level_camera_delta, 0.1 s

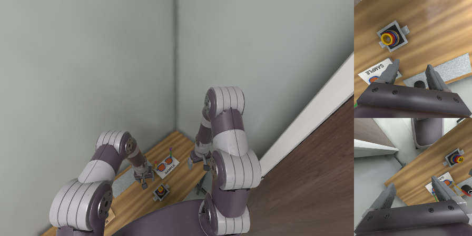R 120 714 361, 0 100 0, -95 0 -33, 94. L -186 844 325, 1 100 0, -99 1 -13, 70. Base. Camera 947, 0 70 72, 100 0 0

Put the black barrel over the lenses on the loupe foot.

R500500500500500500500 L467505531501489501500 B500500500
